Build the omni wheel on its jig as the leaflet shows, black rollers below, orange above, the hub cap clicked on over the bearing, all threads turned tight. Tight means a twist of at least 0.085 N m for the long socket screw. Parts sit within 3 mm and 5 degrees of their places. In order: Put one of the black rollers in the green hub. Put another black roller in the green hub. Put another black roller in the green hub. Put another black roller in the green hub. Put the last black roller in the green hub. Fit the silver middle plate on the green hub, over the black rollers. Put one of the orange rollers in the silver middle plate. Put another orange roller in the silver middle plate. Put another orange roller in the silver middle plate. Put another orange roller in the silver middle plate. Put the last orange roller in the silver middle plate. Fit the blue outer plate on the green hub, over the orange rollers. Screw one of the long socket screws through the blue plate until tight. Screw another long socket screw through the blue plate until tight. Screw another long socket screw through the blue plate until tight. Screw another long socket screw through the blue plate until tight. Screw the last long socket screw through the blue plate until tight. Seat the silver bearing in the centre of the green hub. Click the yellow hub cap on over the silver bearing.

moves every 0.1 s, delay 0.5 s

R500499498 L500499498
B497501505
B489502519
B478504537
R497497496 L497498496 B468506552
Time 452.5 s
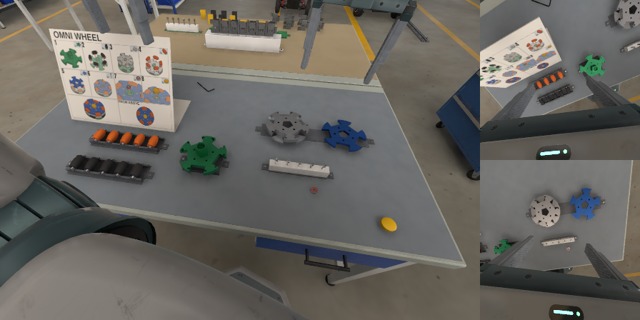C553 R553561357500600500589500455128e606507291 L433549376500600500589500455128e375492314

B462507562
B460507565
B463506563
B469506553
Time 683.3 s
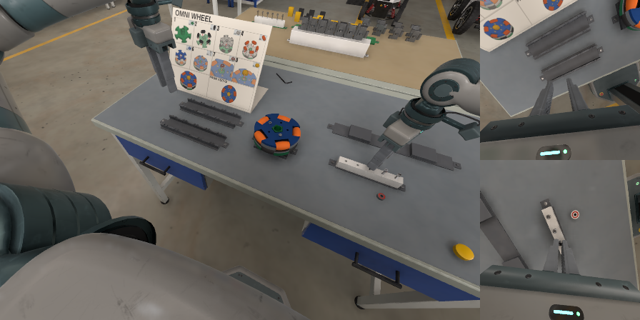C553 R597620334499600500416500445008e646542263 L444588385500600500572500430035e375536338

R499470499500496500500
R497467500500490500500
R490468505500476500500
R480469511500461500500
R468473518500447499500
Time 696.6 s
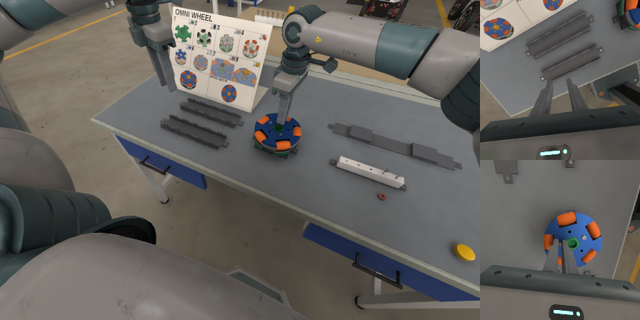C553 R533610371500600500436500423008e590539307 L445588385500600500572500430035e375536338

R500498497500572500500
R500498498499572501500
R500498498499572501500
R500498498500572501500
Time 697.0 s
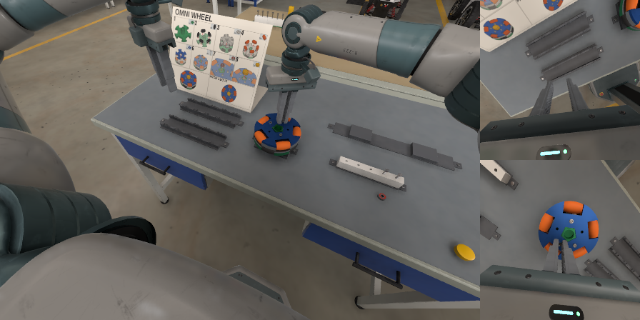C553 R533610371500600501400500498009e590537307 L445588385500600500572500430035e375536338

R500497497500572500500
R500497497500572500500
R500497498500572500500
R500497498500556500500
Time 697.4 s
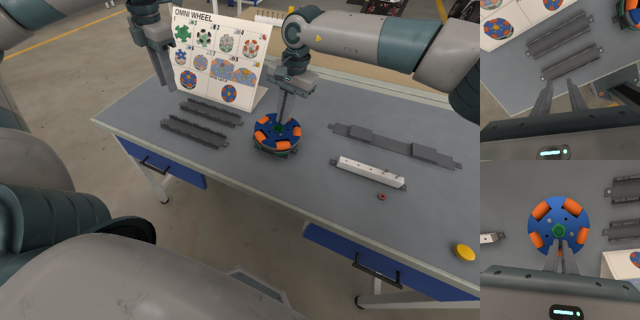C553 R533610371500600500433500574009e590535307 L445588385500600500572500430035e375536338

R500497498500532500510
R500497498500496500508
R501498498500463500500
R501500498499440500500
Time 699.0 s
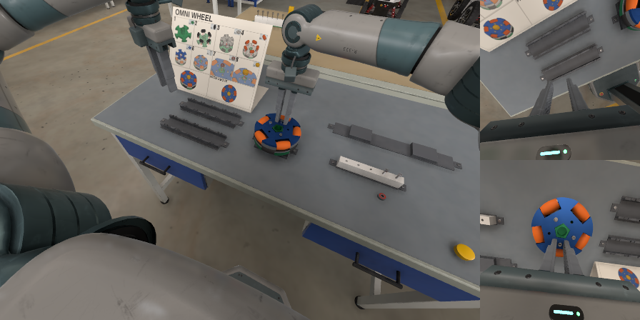C553 R533610371500600500407500536017e590537307 L445588385500600500572500430035e375536338

R501499499500430500500e497501501
R501499498500430500500
R501499499501430500500
R500499498501430500500
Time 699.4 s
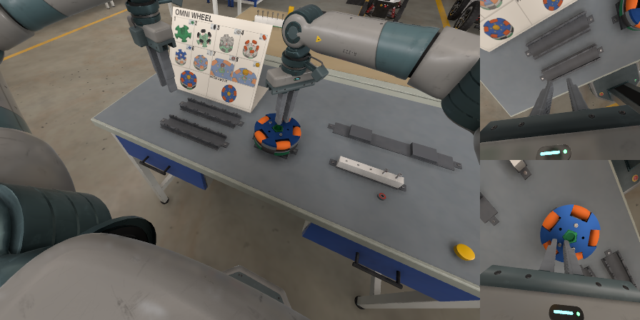C553 R533610371500600500411500455017e590539307 L445588385500600500572500430035e375536338

R500499499500430500500
R501499499500430499500
R500499499500430499500
R500499498500429500500
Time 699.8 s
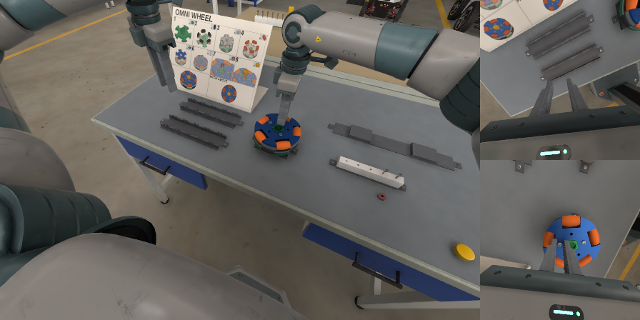C553 R533610371500600500473500404017e590539307 L445588385500600500572500430035e375536338

R500499498500429500500
R501499498500430500500
R501499499500430500500
R501499499500430500500
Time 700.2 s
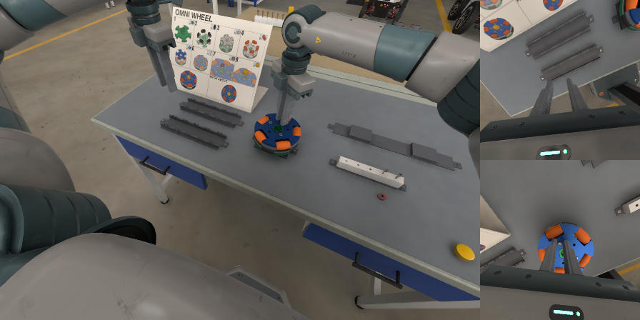C553 R533610371500600500553500415017e590541307 L445588385500600500572500430035e375536338

R500499499500430500500
R500499498500446500500
R500499498501468500483
hold
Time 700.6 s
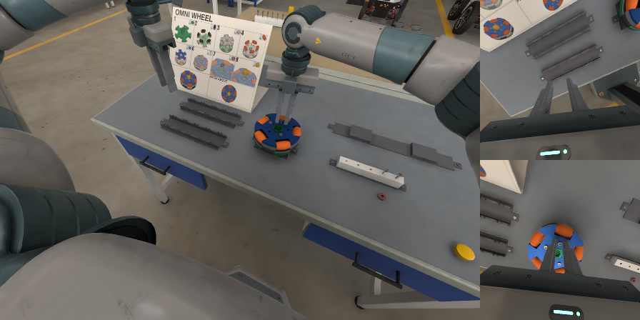C553 R533610371500600500598500482017e590542307 L445588385500600500572500430035e375536338

hold
hold
R500500498500525500500
R500500498499548500500
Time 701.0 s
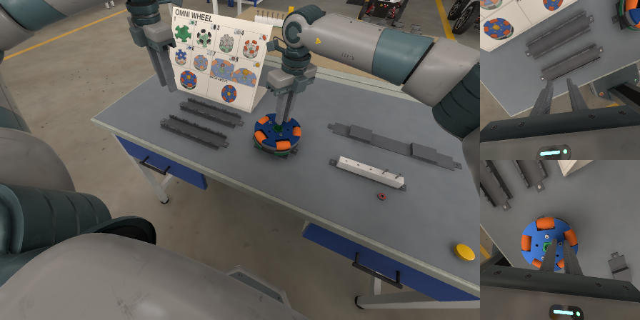C553 R533610371499600500585501553017e590543307 L445588385500600500572500430035e375536338

R500500498499567500500
R500500498500571500500
R500500498500572500500
R501499498500572500500
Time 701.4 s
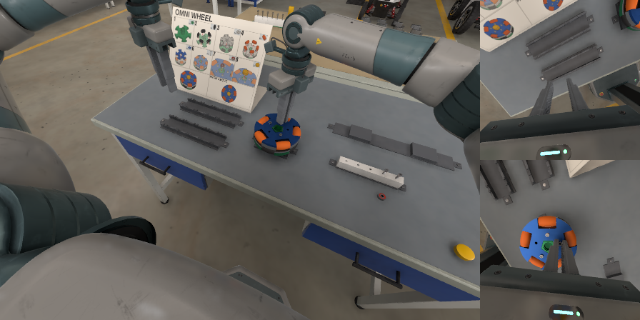C553 R533610371500600501582500558008e591543307 L445588385500600500572500430035e375536338

R501499498500572501500
R501499498500572501500
R501499498500572501500
R501499498500572500500
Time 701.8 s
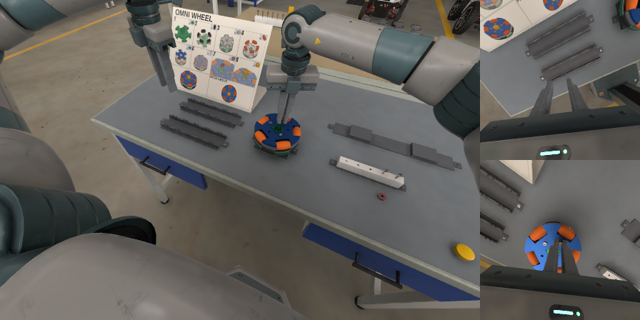C553 R533610371500600500599500487008e590543307 L445588385500600500572500430035e375536338

R501499498500572500500
R501499498500572500500
R501499498500573500500e496494501
R501499497500573500500
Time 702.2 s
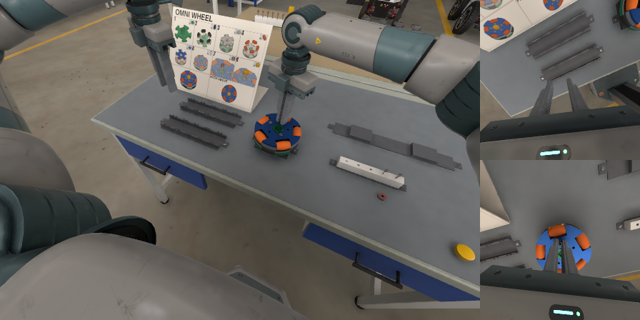C553 R533610371500600500555500417008e591542307 L445588385500600500572500430035e376536338

R501499497500572500500
R501499497500572500500
R501499497500572501500
R501499497500572501500
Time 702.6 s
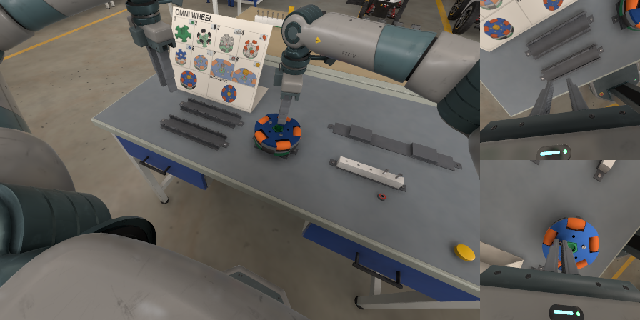C553 R533610371500600500474500404008e590541307 L445588385500600500572500430035e376536338

R500499497500572501500
R500499497499572500500
R500499497499572500500
R500499497499572500500
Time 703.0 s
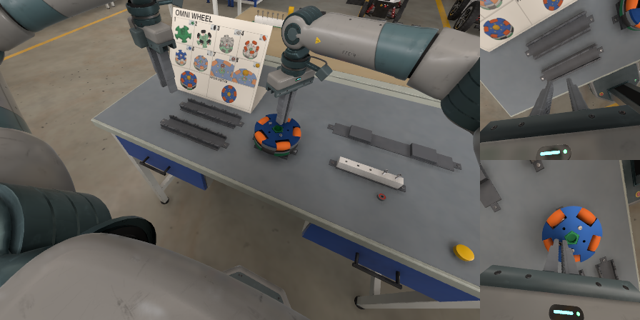C553 R533611371500600501410500457007e590539307 L445588385500600500572500430035e375536338

R500499497500572501500
R500499497500572501500
R500499497500572501500e495492501
R499499497499572501500
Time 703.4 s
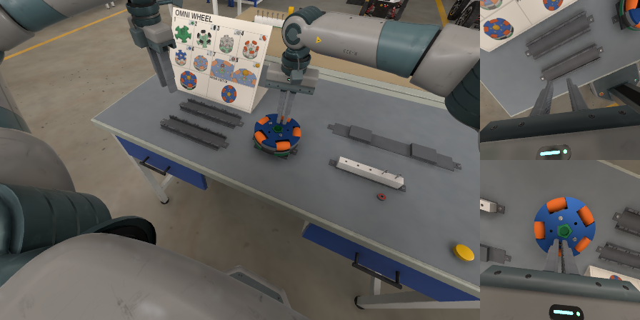C553 R533611372500600501408500539007e590537307 L445588385500600500572500430035e375536338

R499499497499572500500
R499499497499556500500
R499499498500532500510
R499499498500496500500
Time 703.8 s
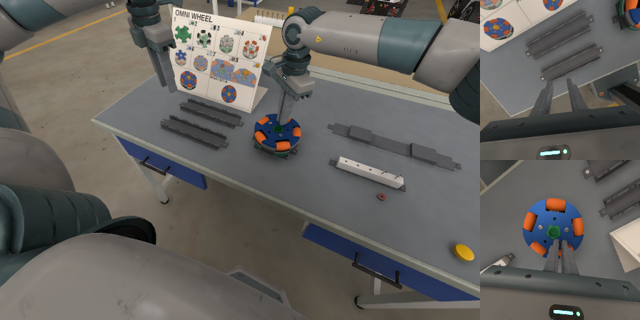C553 R533611371500600501469499595007e590535307 L445588385500600500572500430035e375536338

R500499498500462500500
R501499499500440500500
R501499499500431500500
R501499499500430500500
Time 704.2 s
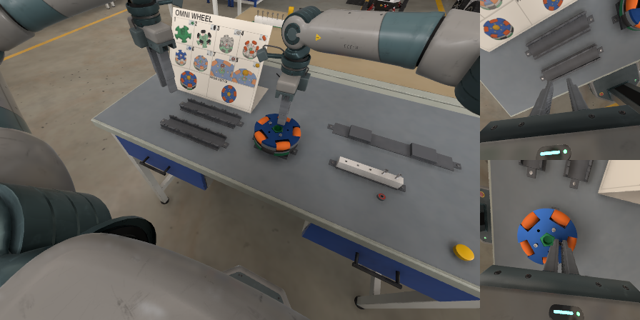C553 R533611371500600500544500590007e588532307 L445588385500600500572500430035e375536338

R500498498500430500500
R500499498500430500500
R500499499500430500500
R500499499500430500500
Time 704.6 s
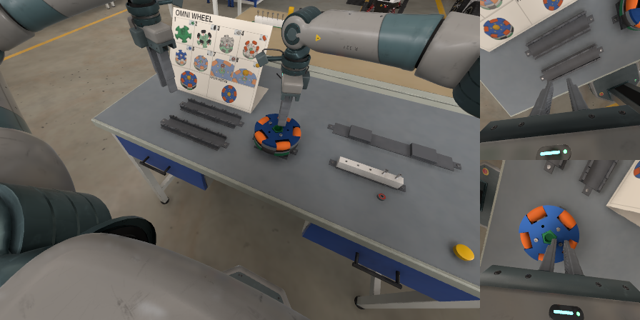C553 R533611371500600500504500600017e589533307 L445588385500600500572500430035e375536338

R501499499500430500500
R501499499501429500500
R501499498501429500500
R500499498500430500500
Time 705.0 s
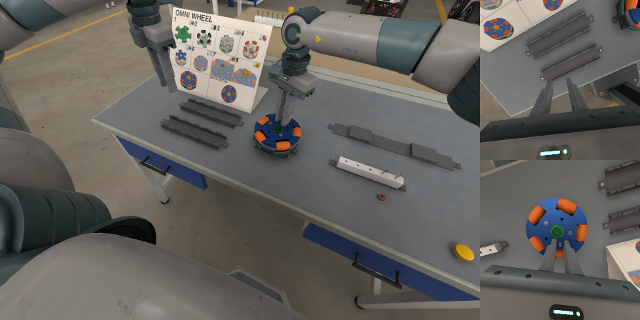C553 R533611371500600500429500570017e589536307 L445588385500600500572500430035e375536338

R500499498500430500500
R500499499500430500500
R500499499500430500500
R501500499500430500500
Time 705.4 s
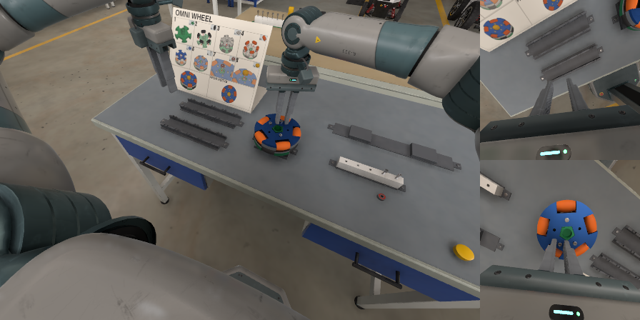C553 R533611371500600500400500495017e590538307 L445588385500600500572500430035e375536338

R501499499500430500500
R501499498500430500500
R500499498500430500500
R500499498500430500500
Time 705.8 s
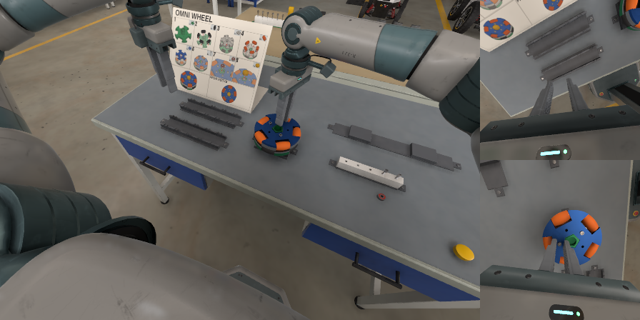C553 R533611371500600500437500423017e590540307 L445588385500600500572500430035e375536338

R500499499500429500500
R501499499500429500500
R501499499500430500500
R501499499501430500500
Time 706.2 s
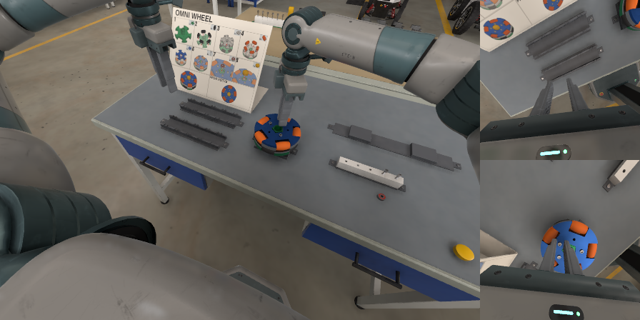C553 R533611371500600500514500401017e590542307 L445588385500600500572500430035e375536338

R500499498501430500500
R500499498500430500500
R500499498500430499500
R500499499500446499500
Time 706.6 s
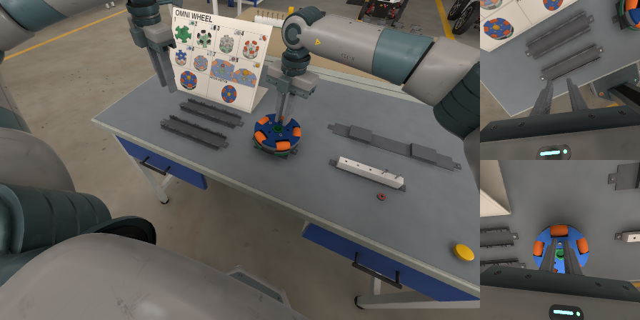C553 R533611371500600500583500444017e590543307 L445588385500600500572500430035e375536338

R500499499501468500482
hold
R500499498500497500500
hold
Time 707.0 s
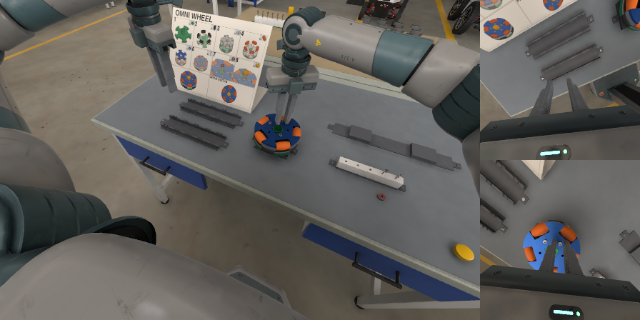C553 R533611371499600500597501523017e591544307 L445588385500600500572500430035e375536338

hold
R500499498500524500500
R500499498500548500500
R500499498500567501500
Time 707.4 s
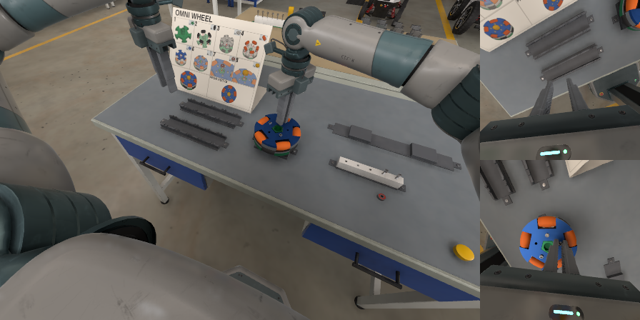C553 R533611371499600500582500558009e591544307 L445588385500600500572500430035e375536338

R500499498500571501500
R500499498500572501500
R501499498500572500500
R501499498500572500500
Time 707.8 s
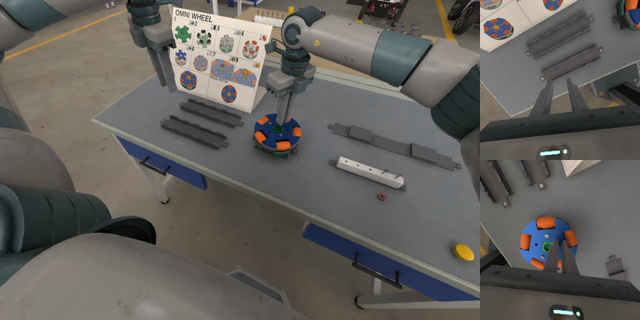C553 R533611371500600500588500547008e590544307 L445588385500600500572500430035e375536338

R501499498500572500500e496494501
R501499498500572500500
R501499498500572500500
R501499498500572501500
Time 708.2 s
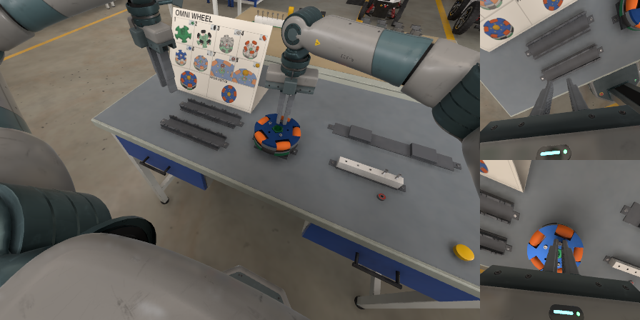C553 R533611371500600500594500466008e590544307 L445588385500600500572500430035e375536338

R501499498500572501500
R501499497500573500500
R501499497500573500500
R501499497500572500500
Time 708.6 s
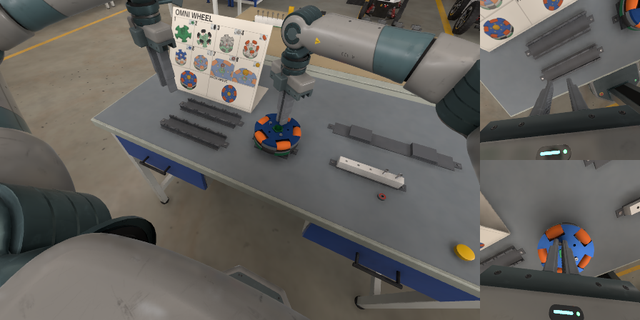C553 R533610371500600500536500407008e590541307 L445588385500600500572500430035e376536338

R501499497500572500500
R501499497500572500500
R501499497499572500500
R501499497499572500500
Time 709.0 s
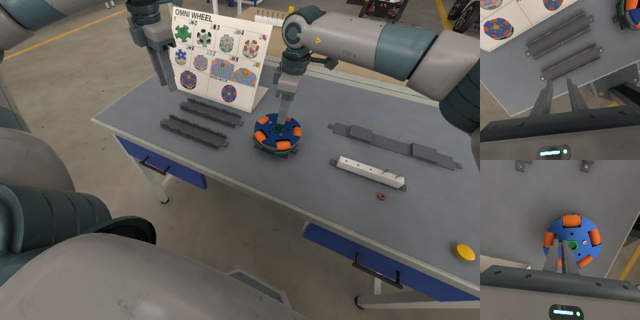C553 R533610371500600500454500411008e590540307 L445588385500600500572500430035e375536338

R500499497499572501500
R500499497500572500500
R500499497500572500500
R500499497500572500500
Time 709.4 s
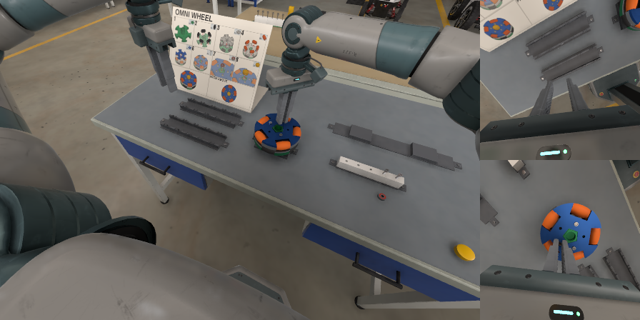C553 R533610371500600501403500477008e590538307 L445588385500600500572500430035e375536338

R500499497500572500500
R500499497500572501500
R500499497500572501500
R500499497500572501500
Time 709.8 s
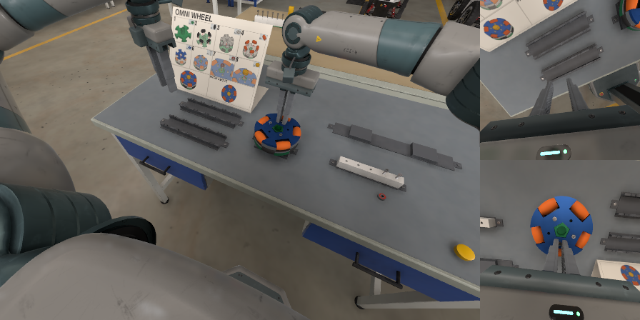C553 R533610371500600501419500558008e590537307 L445588385500600500572500430035e375536338

R500499497499556500500
R500498498499532500510
R500498498499496500508
R500499498500462500500
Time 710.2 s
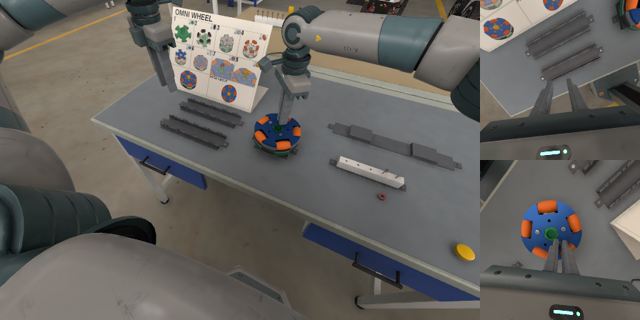C553 R533610371500600501490499600008e589534307 L445588385500600500572500430035e375536338

R500499499500440500500
R500499499500431500500
R500499499500430500500
R500499498500430500500
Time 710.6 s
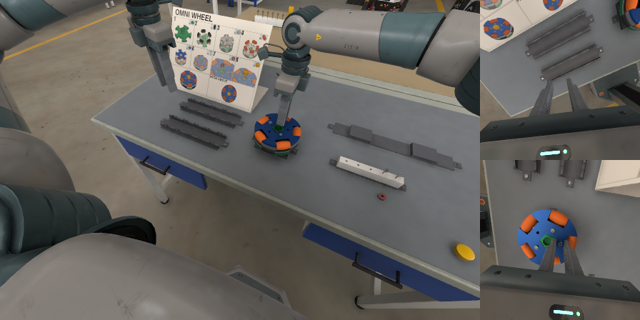C553 R533610371500600500547500588018e589532307 L445588385500600500572500430035e375536338

R501500498501430500500
R501499498501430500500
R501499499500430500500
R500499499500429500500
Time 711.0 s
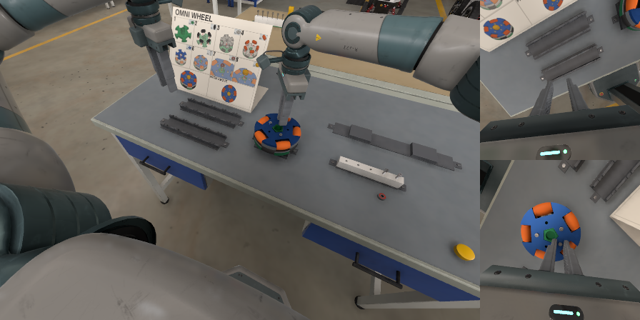C553 R533610371500600500483500599016e589534307 L445588385500600500572500430035e375536338

R500499499500429500500
R500499498500430500500
R501499499501430500500
R500499499500430500500
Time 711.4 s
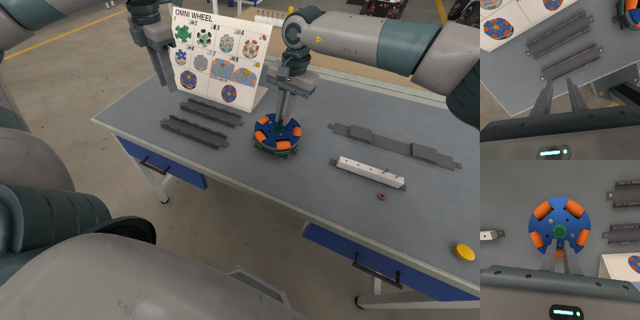C553 R533610371500600500416500554016e590537307 L445588385500600500572500430035e375536338

R500499499500430500500
R500499498500430500500
R501499498500430500500
R501499498500430500500
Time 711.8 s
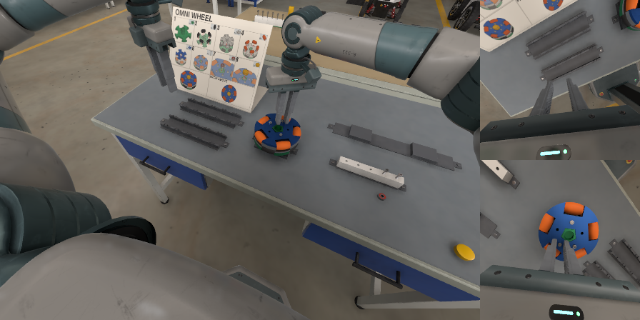C553 R533610371500600500403500474016e590539307 L445588385500600500572500430035e375536338

R501499499500430500500
R500499499500430500500
R500499499500429500500
R500499499500429500500
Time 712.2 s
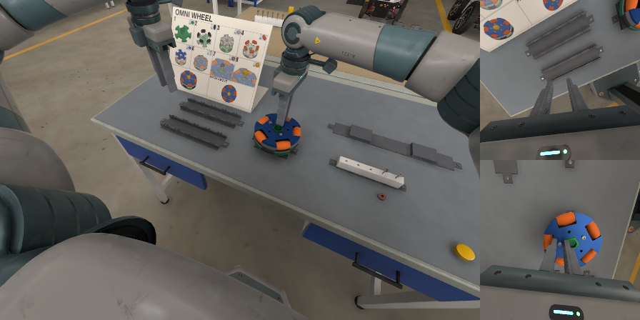C553 R533610371500600500454500411016e590541307 L445588385500600500572500430035e376536338

R501499499500430500500
R501499498500430500500
R500499498500430500500
R500499498501430500500
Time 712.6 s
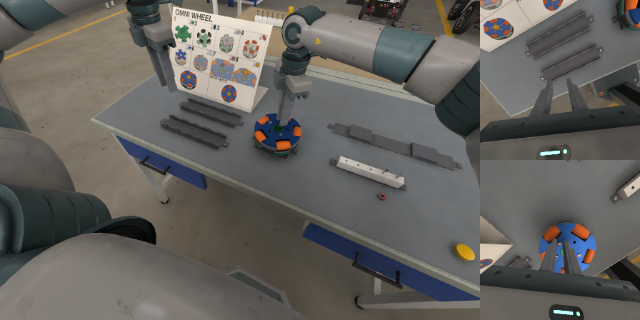C553 R533610371500600500534500406016e590542307 L445588385500600500572500430035e375536338

R500499499501430500500
R501499499500430500500
R501499499500446499500
R500499499500468500483
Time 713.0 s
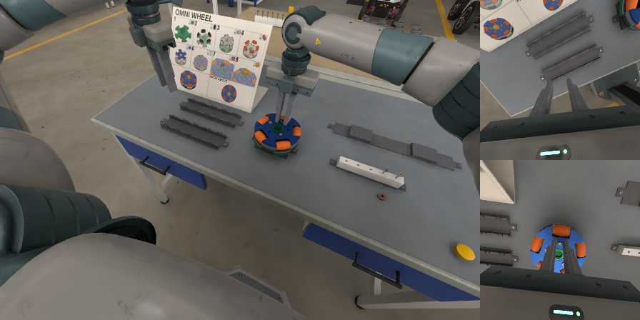C553 R533610371500600500593500462016e590543307 L445588385500600500572500430035e375536338

hold
hold
R500499498
hold
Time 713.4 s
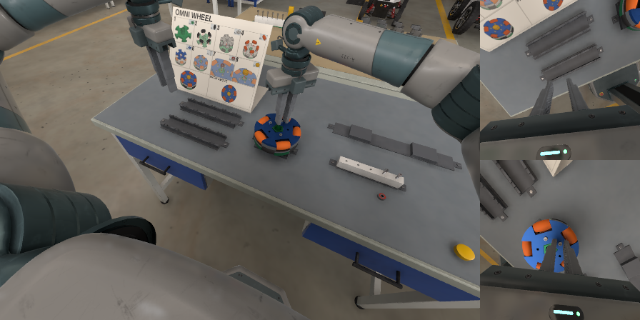C553 R533610371499600500591501542016e591544307 L445588385500600500572500430035e375536338

hold
R500499498500524500500
R500499498500548500500
R500499498500566500500
R500499498500571500500
R500499498500572500500e498495500
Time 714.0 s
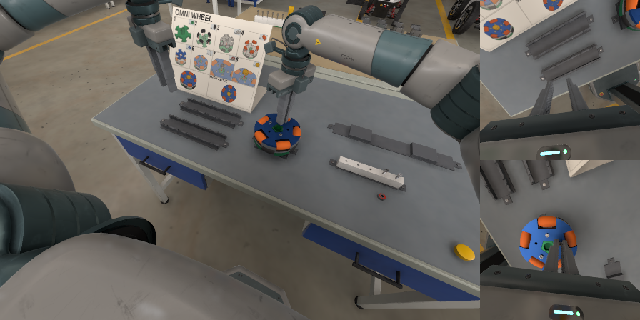C553 R533610371500600500581500558007e590544307 L445588385500600500572500430035e375536338

R500499498500572500500
R501499498500572500500
R501499498500572500500
R501499498500572500500
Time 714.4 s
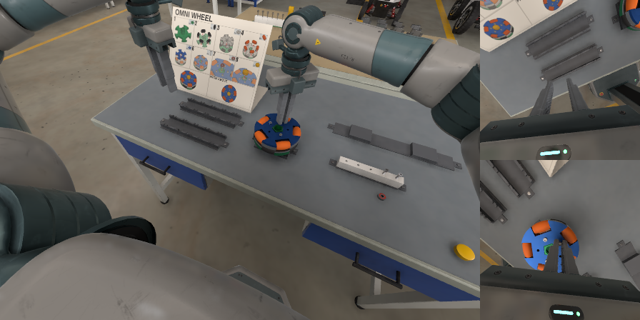C553 R533610371500600500598500519007e590544307 L445588385500600500572500430035e375536338

R501498498500572500500
R501498498500573500500
R501498498500573501500
R501498498500573501500
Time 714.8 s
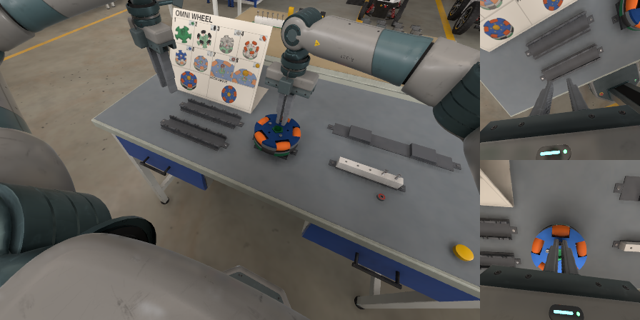C553 R533611371500600500579500438007e590543307 L445589385500600500572500430035e375536338

R501498497500572500500
R501498497500572500500
R501498497500572500500
R501498497500572500500
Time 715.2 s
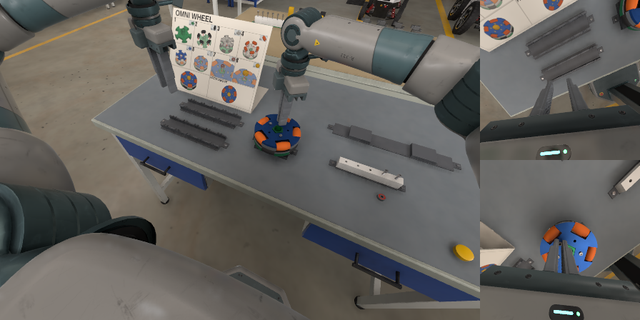C553 R533611371500600500505500400007e590542307 L445589385500600500572500430035e375536338

R501498497500572500500
R500498497500572500500e495494501
R500498497500572500500
R500498497500572501500
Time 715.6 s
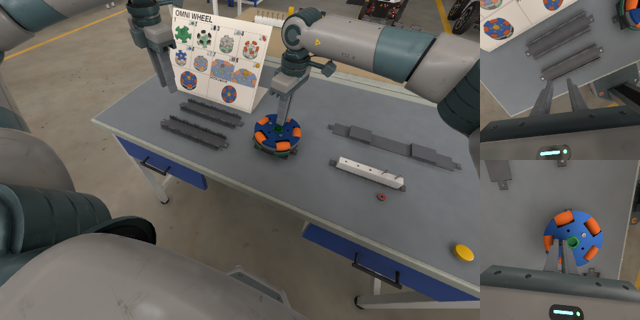C553 R533611371500600500428500431007e590541307 L445589385500600500572500430035e375536338

R500498497500572501500
R500498497500572501500
R500498497499572501500
R500498497499572501500
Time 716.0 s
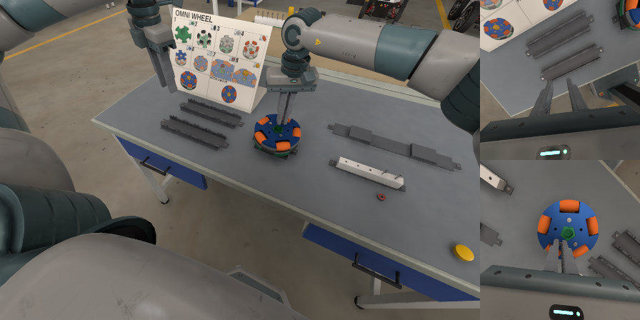C553 R533611371500600501400500509007e590539307 L445588385500600500572500430035e375536338

R500498497499572500500
R499498497500572500500e492489501
R499498498500556500500
R499498498500532500510
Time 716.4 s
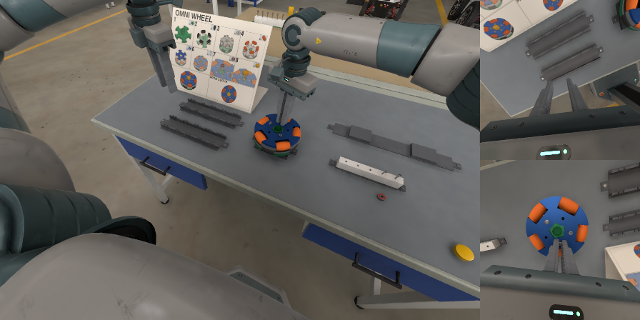C553 R533611371500600501441499581007e590537307 L445588385500600500572500430035e375536338

R500498498500496500500
R501498498500462500500
R501499498500440500500
R500499499500431500500
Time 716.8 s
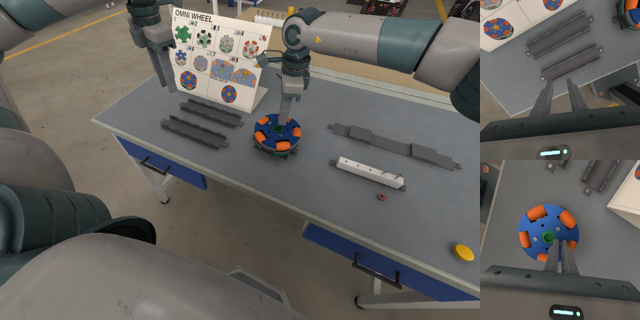C553 R533611371500600500522500598007e589534307 L445588385500600500572500430035e375536338

R500499499500429500500
R500499499500429500500
R501499499500428500500
R501499499500429500500
